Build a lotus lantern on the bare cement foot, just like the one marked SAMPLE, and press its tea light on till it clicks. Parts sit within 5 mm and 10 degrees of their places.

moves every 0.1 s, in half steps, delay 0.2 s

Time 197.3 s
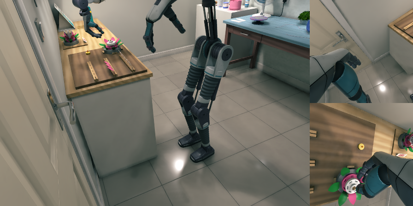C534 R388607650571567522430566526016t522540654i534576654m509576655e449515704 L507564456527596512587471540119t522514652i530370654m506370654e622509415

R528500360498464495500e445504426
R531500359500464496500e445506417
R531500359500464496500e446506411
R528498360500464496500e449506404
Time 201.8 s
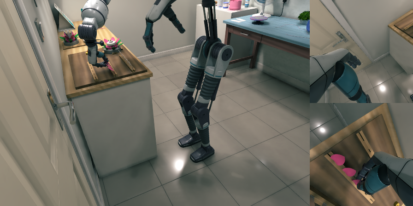C534 R408632574542560568437573474000t521549653i534567655m509566655e423530646 L507564456527596512587471540119t522514652i530370654m506370654e622509415

R500442500
R499430502e498462513
R500434500501500498500e497464510
R500450500e499474506
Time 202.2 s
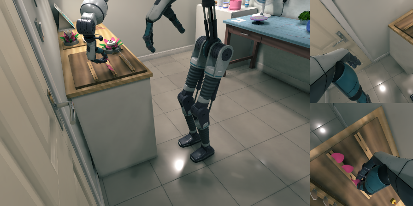C534 R408622574541560568437573474000t521549653i534567655m509566654e423525649 L507564455527596512587471540119t522514652i530370654m506370654e622509416

R502478501e498490504
hold
hold
hold
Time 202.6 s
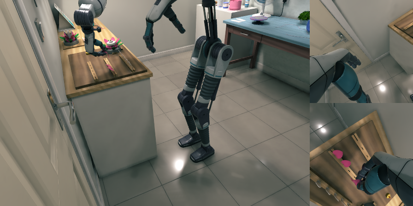C534 R408613574542560568437573474000t521549653i534567655m509566654e423521650 L507564455527596512587471540119t522514652i530370654m506370654e622509415

hold
hold
R496490513498500499500
R490478535497500501500
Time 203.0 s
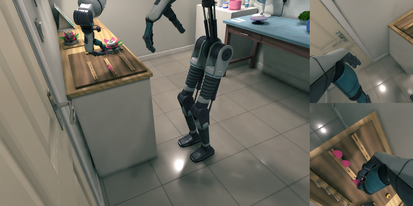C534 R408613574542560568437574474000t521549653i534567655m509566654e423521650 L507564456527596512587471540119t522514652i530370654m506370654e622509415

R478468572495500502500
R470470601493498501500e529476601
R463480625491500500500e538478617
R461488634490500497500e548484619
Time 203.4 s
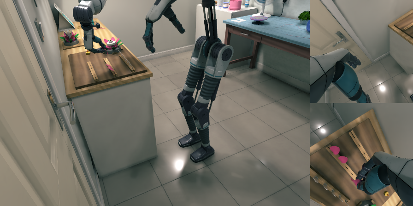C534 R405609584541562567437572472000t521549653i534567655m509566654e426518664 L506564455527596512587471540119t522514652i530370654m506370654e622509415

R461498639490500497500e555490616
R458498635491498500500e560490610
R460500636490498502500e562494600
R459498638490498502500e563494593
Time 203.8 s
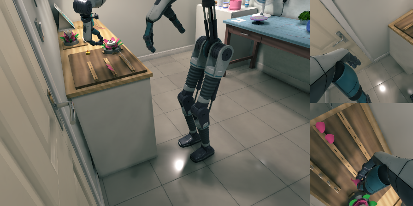C534 R397607611541566562438571466000t521549653i534567655m509566654e437515688 L506564456527596512587471540119t522514652i530370654m506370654e622509416

R459498638491500500500e563494584
R463506635491500500500e559498571
R462514619491500500500
R469532600493498501500
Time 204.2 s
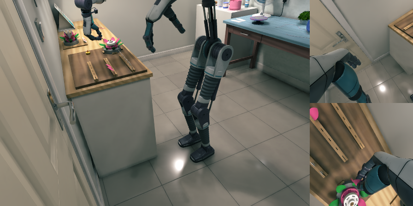C534 R389607640541571558438568461000t521549653i534567655m509566654e450514705 L507564456527596512587471540119t522514652i530370654m506370654e622509416

R482544565
R489538532
R496522509t501506498i499497499
R499508502
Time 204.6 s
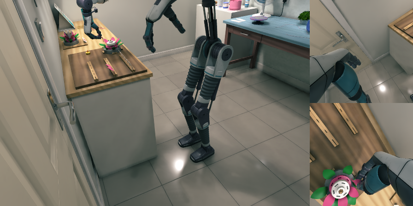C534 R383613658540573555438566457000t521549653i534567655m509566654e455516710 L507564456527596512587471540119t522514652i530370654m506370654e622509416

hold
R502500501
R502500501
R513506502499498502500
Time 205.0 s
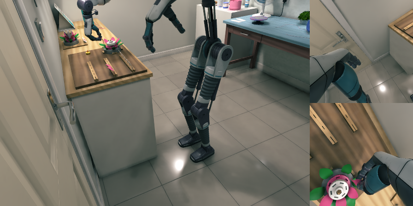C534 R383615658540573555438566457000t522549653i534567655m509566654e455516710 L507564455527596512587471540119t522514652i530370654m506370654e622509416

R525510503498494504500
R527514504
R522514504
R512518503
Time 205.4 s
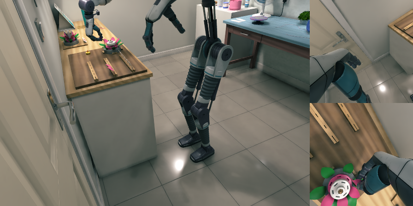C534 R386617659537574556438564455000t522549653i534567655m509566654e458516713 L506564455527596512587471540119t522514652i530370654m506370654e622509415

R504518502
R498516499
R498512499
R499508502
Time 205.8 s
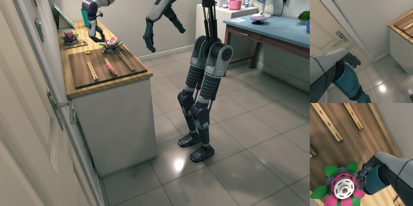C534 R388620660537574555438564455000t522549653i534567655m509566654e458517713 L507564456527596512587471540119t522514652i530370654m506370654e622509416

R500506504
R499506506
R500506504502500501500
R502506496509500504500
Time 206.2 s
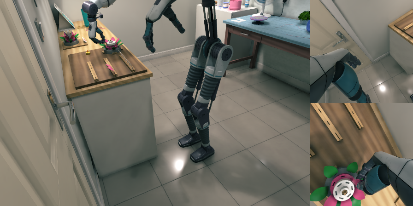C534 R388622660537574555438564455000t522549653i534567655m509566654e458517713 L507564455527596512587471540119t522514652i530370654m506370654e622509416

R503508488516500508500e483498485
R505512485520500510500
R506514487521500508500
R505514489514500507500
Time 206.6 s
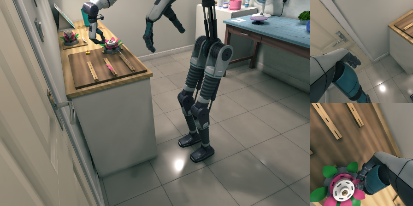C534 R388623659535571561435565460000t521548653i534566655m509566654e455517711 L507564456527596512587471540119t522514652i530370654m506370654e622509415

R503510495509500504500
R503506499
R501502498
hold
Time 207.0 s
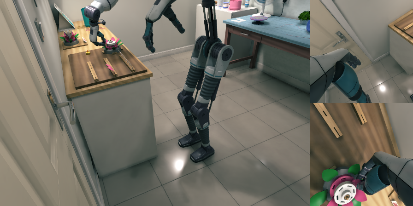C534 R389626658532567567433566467000t522548653i534567655m509566654e453519708 L506564456527596512587471540119t522514652i530370654m506370654e622509415

hold
hold
Rt501505499i500498499m499498499
Rt500502500i500499500m500499500
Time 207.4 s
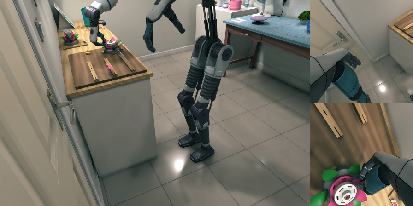C534 R389626658532567567433566467000t522548653i534567655m509566654e453519708 L507564455527596512587471540119t522514652i530370654m506370654e622509415

Rt500499500i500501500m500501500
hold
Rt500499500i500501500m500501500
Rt500499500i500501500m500501500
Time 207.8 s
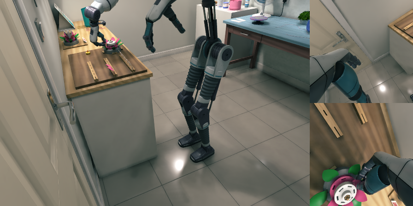C534 R389626658532567567433566467000t521547653i534568655m509567654e453519708 L507564455527596512587471540119t522514652i530370654m506370654e622509415

Rt500497500i500503500m500503500
Rt500493500i500507500m500508500
Ri500507500m500508500
Rt500496500
